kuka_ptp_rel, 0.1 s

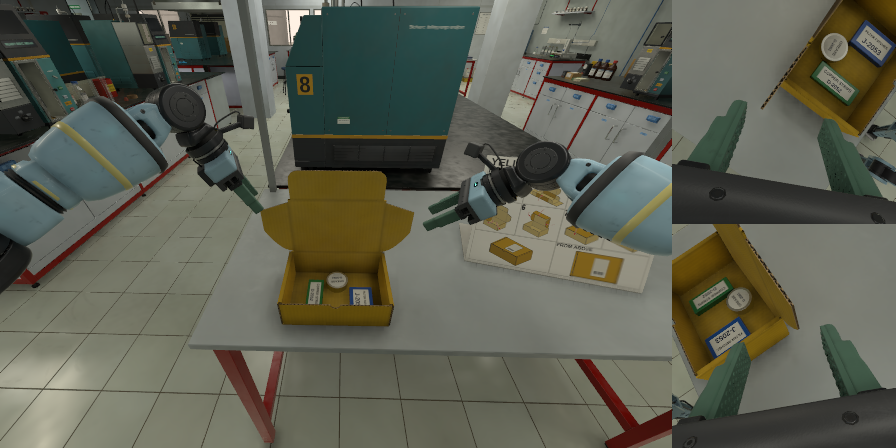R joints 106 45 -82 76 116 -58 -42, 637 -199 1063, 28 66 -69, 91 -41 -2, 59. L joints 109 32 -72 65 96 -85 -32, 643 190 1098, 16 -39 -91, -91 -41 2, 60. Torso joints 461. Base. Camera 166 2 1393, 80 2 -60, 2 -100 0

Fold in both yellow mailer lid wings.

R: PTP_REL {A1 -1.25, A2 -1.46, A3 -0.98, A4 -0.11, A5 -0.72, A6 2.72, A7 0.27}
R: GRIP(39.9)
L: PTP_REL {A1 -1.95, A2 -0.17, A3 -0.48, A4 0.93, A5 -0.69, A6 2.17, A7 0.13}
L: GRIP(39.9)
